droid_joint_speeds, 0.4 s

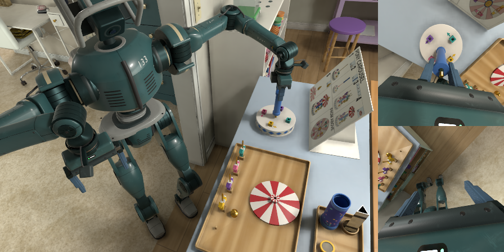R joints 117 53 -93 119 -67 98 -113, 365 -200 373, 0 0 -100, 0 -100 0, 110. L joints 95 108 -104 105 -94 81 -128, 268 564 176, 0 0 -100, 82 -57 0, 33. Torso joints 427. Base. Camera 850 -165 940, -63 30 -72, 53 84 -11

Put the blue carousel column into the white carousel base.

[0.00, -0.01, 0.00, 0.00, 0.00, 0.00, 0.00, 0.00, -0.08, -0.05, -0.14, -0.05, -0.02, -0.22, 0.00, 1.00, 0.000, 0.000, 0.000, 0.000]
